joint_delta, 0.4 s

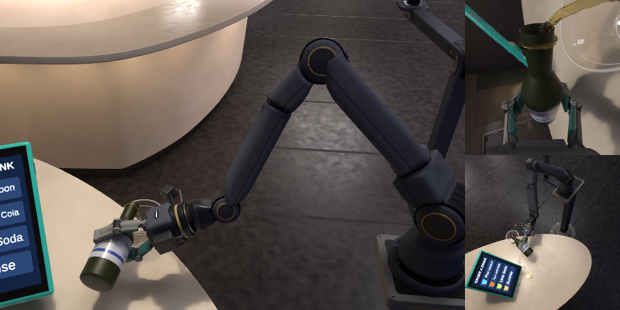R joints 31 46 35 117 -12 -42 68, 687 32 1016, 91 22 -34, -33 -10 -94, 59. Camera 416 588 1656, 7 -80 -59, -100 -9 1

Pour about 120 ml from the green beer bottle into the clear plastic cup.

R525511523503477491533487
